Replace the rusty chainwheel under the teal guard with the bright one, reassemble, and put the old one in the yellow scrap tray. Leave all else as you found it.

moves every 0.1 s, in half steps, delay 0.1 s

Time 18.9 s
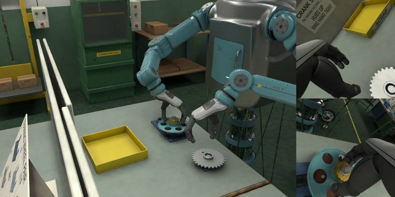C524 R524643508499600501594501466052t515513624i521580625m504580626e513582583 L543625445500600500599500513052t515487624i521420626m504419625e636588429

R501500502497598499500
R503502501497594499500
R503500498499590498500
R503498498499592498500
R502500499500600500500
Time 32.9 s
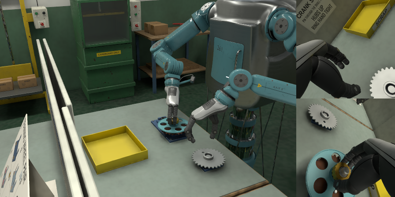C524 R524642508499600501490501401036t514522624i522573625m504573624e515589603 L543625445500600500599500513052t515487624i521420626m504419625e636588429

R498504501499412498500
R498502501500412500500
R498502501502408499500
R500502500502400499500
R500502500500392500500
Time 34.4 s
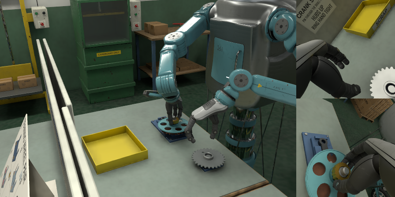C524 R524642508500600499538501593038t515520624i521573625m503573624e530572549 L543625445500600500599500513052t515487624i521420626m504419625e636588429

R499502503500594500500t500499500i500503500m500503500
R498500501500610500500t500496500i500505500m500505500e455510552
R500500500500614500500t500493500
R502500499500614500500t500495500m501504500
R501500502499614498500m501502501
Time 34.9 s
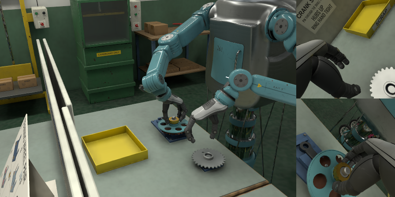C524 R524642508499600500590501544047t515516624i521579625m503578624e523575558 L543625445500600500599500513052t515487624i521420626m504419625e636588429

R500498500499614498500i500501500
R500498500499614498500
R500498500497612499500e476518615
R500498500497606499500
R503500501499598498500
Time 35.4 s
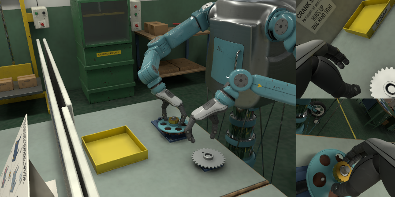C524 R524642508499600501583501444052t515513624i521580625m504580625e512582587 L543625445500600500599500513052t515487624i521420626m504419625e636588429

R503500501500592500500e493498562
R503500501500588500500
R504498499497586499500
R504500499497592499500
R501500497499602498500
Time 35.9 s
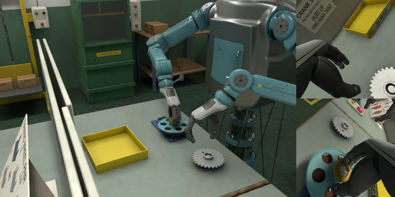C524 R524642509500600501513501401052t515513624i521580625m504580625e512584603 L543625445500600500599500513052t515487624i521420626m504419625e636588429

R496498498500610500500
R496498498498614501500
R499500498499614503500
R500500500501614502500t500501500i500499500m500499500e564548419
R500500500503612501500t500506500i500494500m500494500
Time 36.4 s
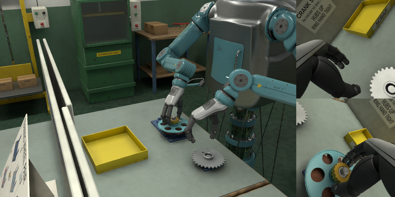C524 R524642508501600499425500434052t515513624i521580625m504580625e526602596 L543625445500600500599500513052t515487624i521420626m504419625e636588429

R500500500503608501500t500511500i500489500m500489500
R501502502503580501500t501506500i500497500m500498500
R501500502501538502500t501511499i500495499m500498499
Rt502517496i500492498m500498498
Rt502518496i500490498
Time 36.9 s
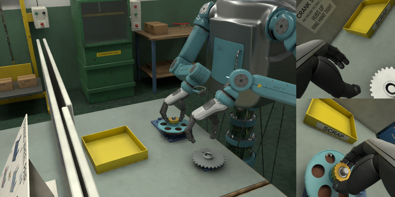C524 R524642508500600499400500505040t514520624i521574625m504574625e539608579 L543625445500600500599500513052t515487624i521420626m504419625e636588429

Rt502519496i500488498m500494499
R499500498502488499500e486494507
R499502498502448499500i499487497
R497502499500412500500
R498502501500392500500e434470588
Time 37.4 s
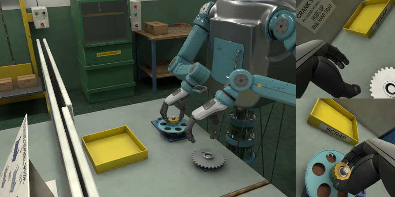C524 R524642508500600500400500490035t514522624i521573625m504571624e536607582 L543625445500600500599500513052t515487624i521420626m504419625e636588429

R500502500500386500500
R500502500500384500500
R501502502502384499500e436434559
R501502502502386499500
R501504502501392497500
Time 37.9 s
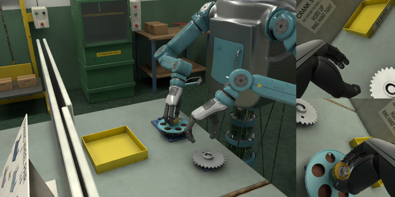C524 R524642508499600500456500410035t515522624i521573625m504571625e520595602 L543625445500600500599500513052t515487624i521420626m504419625e636588429

R501502502499400498500
R501502502499408498500
R498504501502412499500e478456460
R498504501502410499500
R498502501500406500500
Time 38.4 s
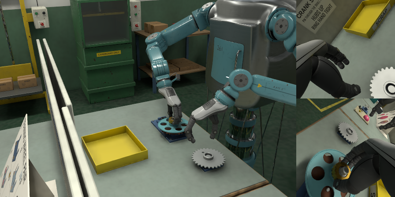C524 R524642508499600500542501409035t515522624i521573625m504571625e509579599 L543625445500600500599500513052t515487624i521420626m504419625e636588429

R499502503500398500500
R499502503502390499500
R498502501502386499500
R498502501502386499500
R499502503501386502500e551472382
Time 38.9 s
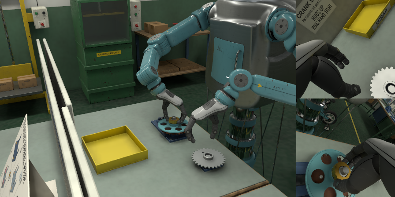C524 R524641508500600500598500480035t515523624i521574625m504572625e513578576 L543625445500600500599500513052t515487624i521420626m504419625e636588429

R499502503501384502500
R499502503501384502500
R499502503501386502500
R498502504501390502500
R497502502501400502500
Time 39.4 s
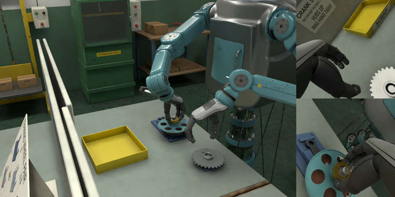C524 R524641508500600499566501575035t514522624i521573625m504572625e528572551 L543625445500600500599500513052t515487624i521420626m504419625e636588429

R497498502501436502500
R497494502
R497492502501496502500
R498492501
R498494501
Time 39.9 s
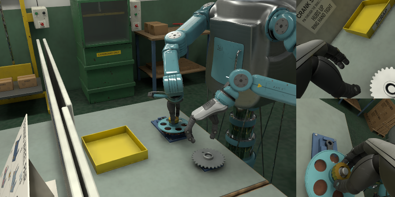C524 R524641508500600499524501597035t514522624i521573625m504572625e530570548 L543625445500600500599500513052t515487624i521420626m504419625e636588429

hold
hold
hold
R498468501
R496440505
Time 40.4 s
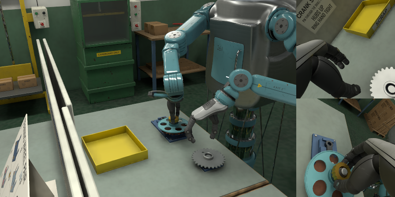C524 R524640508500600500524500597035t514522624i521573625m504572625e530570548 L543625445500600500599500513052t515487624i521420626m504419625e636588429

R490438521500504500500
R483454543502510499500t501512497i500492499m500497499 L499500503
R471476572502518499500t501514497i500490499 L494502521
R461494593500522500500t501516496i500489498m500496498 L487502542
R456502604499524498500t502518496i499487498m500495499e436482603 L479504569
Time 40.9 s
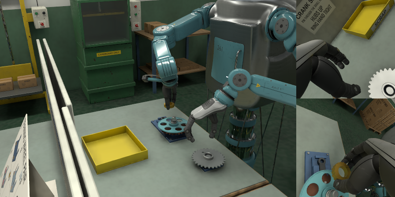C524 R519628520499600500533500594036t514522624i521574625m504572625e518565560 L542626448500600500599500513052t515487624i521420626m504419625e635589429

R456502604501524497500i499487497m500495498e445456597 L474506590
R456502604502524499500t502519495i499486497m500493498e455456595 L470506599
R456502604502526499500e467474599 L470508602
R458502603502524499500e479486598 L469508605
R461502593502522499500e488492590 L470506607
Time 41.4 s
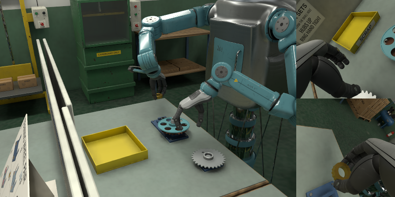C524 R508628547500600500554500584035t514522624i521573625m504571624e504558587 L535627472500600500599500513052t515487624i521420626m504419625e621603440

R471502572502516499500e494494567 L471506604
R480500549502512499500 L471508601
R490498524 L472508598
L475506592
R500500500 L480504571
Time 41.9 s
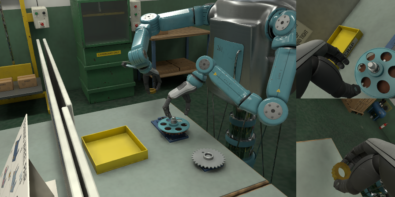C524 R502629562501600500563499578035t514522624i521573625m504571624e503557603 L527629500500600500599500513052t515487624i521420626m504419625e603612458

L486502548
L494502523
L498502508
hold
hold
L501516497
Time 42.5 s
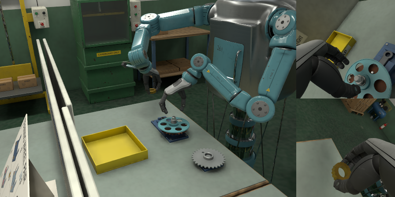C524 R502629562501600501563499578035t514522624i521573625m504571624e503557603 L524630508500600500599500513052t515487624i521420626m504419625e597613467

L501532497
L501540497
L501542497
L500540500
L500534500
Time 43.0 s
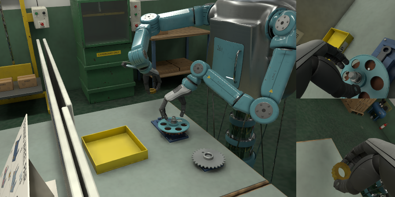C524 R502629562501600501563499578035t514522624i521573625m504571624e503557603 L524638508500600500599500513052t515487624i521420626m504419625e601614466

L500530500
L500526500t500497500i500503500m500503500e508500494
L500518500t500492500i500508500m500509500
Lt500488500i500512500m500512500
L502510499i500511500m500512500
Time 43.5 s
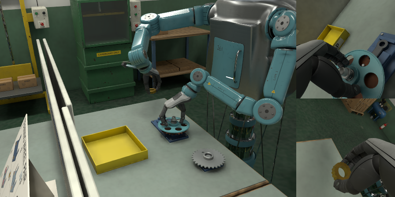C524 R502629562500600501563499578035t514522624i521573625m504571624e503557603 L524644508499600500599501513049t515486624i521422626m504422625e603615466

Lt500489500i500506500m500499500
Lt500497499i500503499m500500499
Lt501491498i500507498m500502499
Rt503519496i499486497m501494499 Lt501485496i500511497m500506498
Lt501483496i499512497
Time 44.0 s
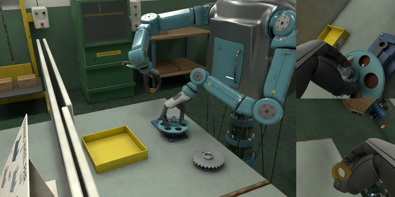C524 R502629562500600501563499578035t514522624i521573625m504571624e503557603 L524644508499600500599500513038t515482625i521429626m504429625e603615466

L502506499t501482497i499512498m500505499
L502490499i499512497m500505499
L502468499t501483497
L500440500t501486498i500511498
L499426496t501488498i500509498m500504499
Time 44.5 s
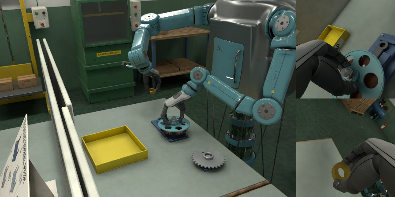C524 R502629562501600501563499578035t515522624i521573625m504571625e503557603 L524642508500600500599500513035t515480624i521430625m504430625e603615466

L494434477t501486497i500510498
L490454453t501484497i499511498m500505499
L487478427t501482496i499512497
L487496408
L484504400e524476438
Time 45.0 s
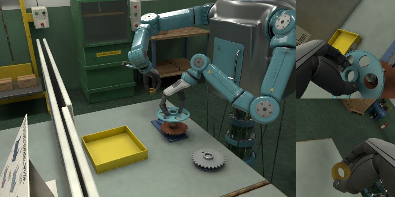C524 R502629562501600501563499578035t515522624i521573625m504571625e503557603 L523628501500600500599500513035t515480624i521430626m504430625e599611461

L484506400m501505498
L484518407
L487536420
L492556445
L495570467
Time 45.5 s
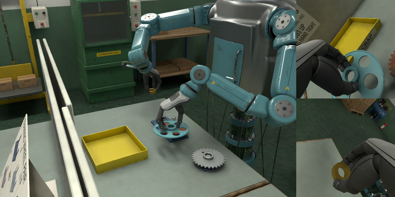C524 R502629562501600501563499578035t515522624i521573625m504571625e503557603 L518632474500600500599500513035t515480624i521430626m504430625e606606448

L498578487
L499576496
L500562500
L501546502
L501536502
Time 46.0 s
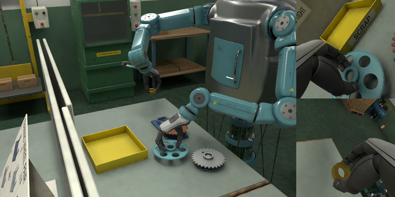C524 R502629562501600501563499578035t515522624i521573625m504571625e503557603 L518651469500600500599500513035t515480624i521430626m504430625e611609450

L501528502t501487498i499509498m500504499
L500514500t500496500i500503500m500501500
L500502500t500501500i500499500m500499500
L500496500t500501500i500498500
Lt500501500i500498500m500498500
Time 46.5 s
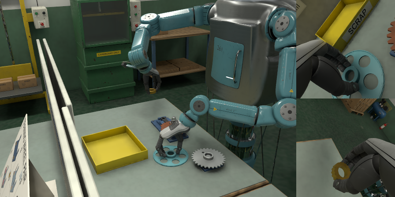C524 R502629562501600501563499578035t515522624i521573625m504571625e503557603 L518656470500600500599500513037t515482625i521430626m504429625e612610451

Lt500502500i500498500m500497500
Lt500505500i500493500m500494500
Lt500506500i500492500m500492500
Lt500503500
L500498500
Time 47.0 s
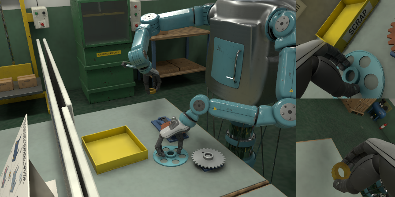C524 R502629562501600501563499578035t515522624i521573625m504571625e503557603 L518656470500600500599500513048t515486625i521423626m504423625e612610451

L500482500
L500460500
L501434504
L502410511
L506406534
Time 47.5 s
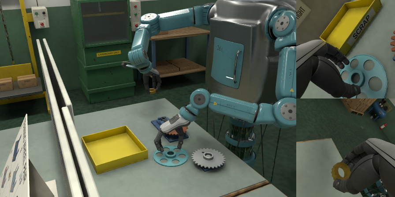C524 R502629562501600501563499578035t515522624i521573625m504571625e503557603 L518648470500600500599500513052t515487625i521420626m504420625e611609450

L512420564e465498509
L515448591
Rt501519495m500494498 L517474604
L517492609
L518498606
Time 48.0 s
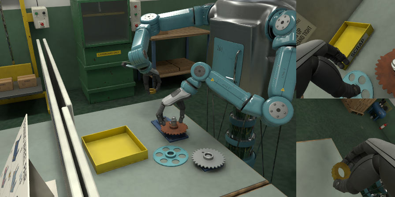C524 R502629562501600501563499578035t514522624i521573625m504571625e503557603 L521631488500600500599500513052t515487625i521420626m504420625e603610455

L515500587
L511500563
L506500534
L502500513
hold
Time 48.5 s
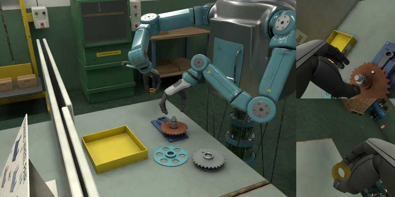C524 R502629562501600501563499578035t514522624i521573625m504571625e503557603 L524630508500600500599500513052t515487625i521420626m504420625e598614467

hold
L501520497
L501538497
L501550497
L501552497
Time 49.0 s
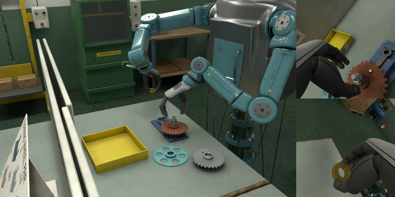C524 R502629562501600501563499578035t514522624i521573625m504571625e503557603 L524634508500600500599500513052t515487625i521420626m504420625e600614467

L501546497
L500540500
L500534500e508500494
L500530500t500495500i500503500m500503500
L500520500t500490500i500509500m500508500
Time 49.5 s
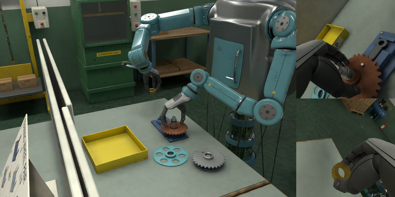C524 R502629562501600501563499578035t514522624i521573625m504571625e503557603 L524646508500600500599500513052t515487625i521420626m504420625e604616466

L501510502t500487500i500513500m500512500
Lt501487500i500513500m500512500
Lt501493499i500505499m500502500
Lt502482496i499511497m500504499
Lt503473492i499516495m500507497
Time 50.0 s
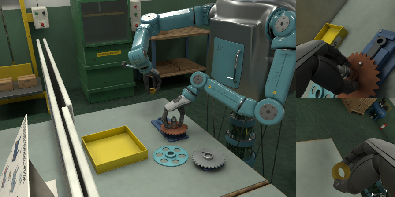C524 R502629562500600501563499578035t514522624i521573625m504571625e503557603 L524648508500600500599500513033t514479625i521430626m504430626e605616466

Lt503472491i499517495m500508497
Li499518495m500509497
L501504497t503473492
L501482497
L499454498
L498424501
L496412498
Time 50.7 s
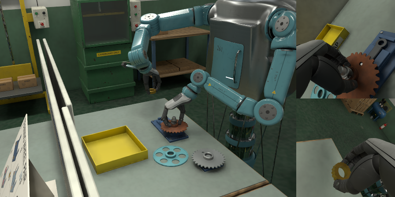C524 R502629562501600501563499578035t514522624i521573625m504571625e503557603 L524644508500600500599500513030t515476624i521431626m504432625e604615466

L477426487
L452452472
L428482457
L411500446
L406508442e453466483
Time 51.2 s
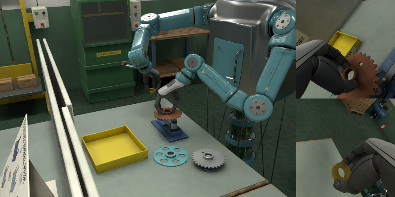C524 R502629562500600501563499578035t514522624i521573625m504571625e503557603 L518628504500600500599500513030t515476624i521431626m504432625e593611466

L403510442
L405510441
L405510441
L404508444t502474492
L407512444498500501500
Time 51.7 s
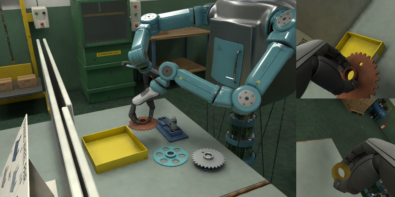C524 R502629562500600501563499578035t514522624i521573625m504571625e503557603 L490631487501600500599499513030t515476624i521431626m504432625e579601464

L419524451
L434538460
L462544475
L485542488
L495528496
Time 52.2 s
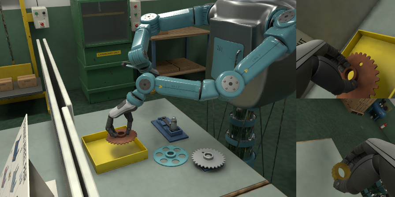C524 R502629562500600501563499578035t514522624i521573625m504571625e503557603 L471638476501600500599499513030t514476624i521431626m504432625e567591468

hold
L500500500
hold
L502504499
L501520502
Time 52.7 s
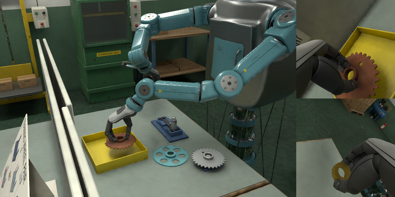C524 R502629562501600501563499578035t514522624i521573625m504571625e503557603 L471642475500600500599500513030t514476624i521431626m504432625e567591469

L501540502
L501550502t501474492
L502548499
L502540499
Rt503519495m501493497 L500530500t501480495i500514496m501507498
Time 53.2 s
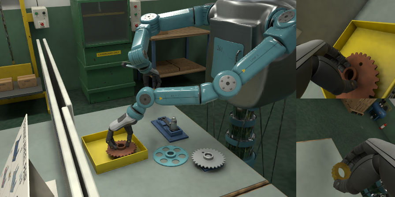C524 R502629562501600501563499578035t514522624i521573625m504571625e503557603 L471651475500600500599500513030t514476624i521431626m504432625e566592472

L500516500t501493499i500505499m500502499
L500502500t501501500i500499500m500499500
L500498500t501501500i499498500
L500496500t500501500i500498500m500498500
Lt500502500i500498500m500498500
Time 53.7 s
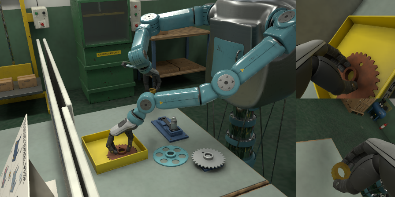C524 R502629562501600501563499578035t515522624i521573625m505571624e503557603 L471655475500600499599500513033t514478625i521430626m504430625e566591474

Lt500505500i500495500m500494500
Lt501509500i500491500m500490500
Lt501507500m500492500
hold
L500492500
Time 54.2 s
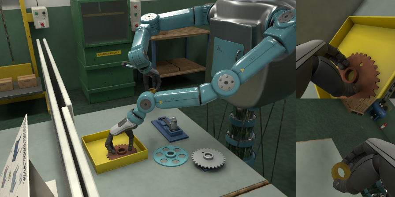C524 R502629562501600501563499578035t515522624i521573625m505571624e503557603 L471655475500600499599500513049t514486625i521422626m504421625e566591474

L500480500
Rt501520495m500494498 L500466500
L500452500
L512442497
L530438494
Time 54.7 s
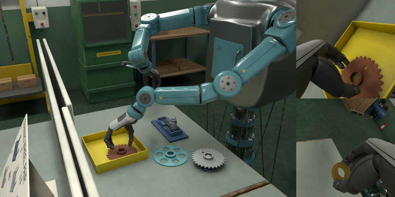C524 R502629562501600501563499578035t514522624i521573625m504571624e503557603 L471648475500600499599500513052t514487625i521420626m504420625e567592471

L558452485e553530446
L585476479e574540438
L604496476
L613502475
L615504474
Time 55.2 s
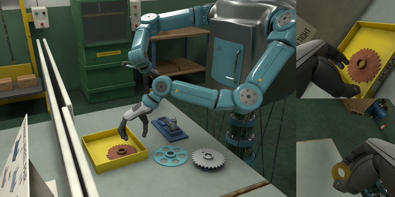C524 R502629562501600501563499578035t514522624i521573625m504571624e503557603 L488638471500600499599500513052t515487625i521420626m504420625e582600458

L615504474502498499500
L613504475
L613504475
L613504475
L613504475
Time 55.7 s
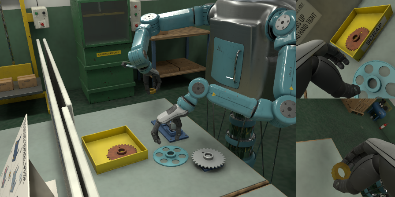C524 R502629562501600501563499578035t514522624i521573625m504571624e503557603 L518639464499600500599501514052t515487625i521420626m504420625e610606446

L610504474
L606504475
L588502480e590448466
L565502485
L537502490
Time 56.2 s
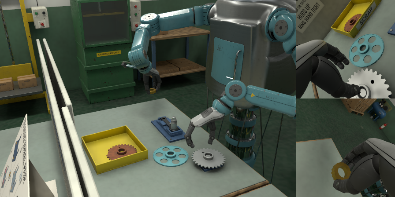C524 R502629562501600501563499578035t514522624i521573625m504571624e503557603 L546639458499600500599501514052t515487625i521420626m504420625e639597436

L514500496
L502500499
hold
hold
hold
L502518499
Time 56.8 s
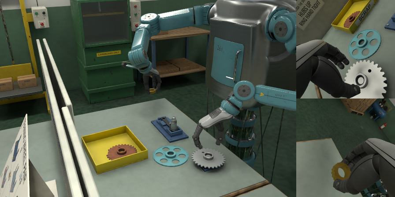C524 R502629562501600501563499578035t514522624i521573625m504571624e503557603 L551639457500600500599500514052t515487625i521420626m504420625e644593434

L503536498
L503542498
L502538499
L500536500
L500532500t501496500i500503500m500503500
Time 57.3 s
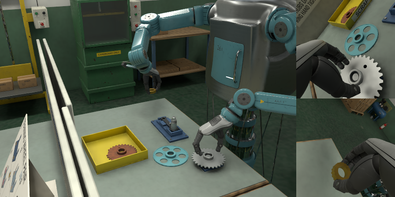C524 R502629562501600501563499578035t514522624i521573625m504571624e503557603 L551647457500600500599500514052t515487625i521420626m504420625e645595437

L500520500t501490500i500509500m500509500
L500510500t500487500i500512500m500512500
Lt500488500i500513500m500512500
Lt500493499i500504499m501501499
Lt501484496i500509497m501503498
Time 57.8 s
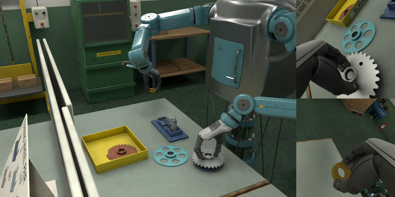C524 R502629562500600501563499578035t514522624i521573625m504571624e503557603 L551651457500600500599500514034t515479625i521429626m504430626e645597438

Lt502475492i499514495m501506497
Lt503474492i499516496m500508498
Li499517496m500509498
L502502499
L503478501i500517495
L501450502
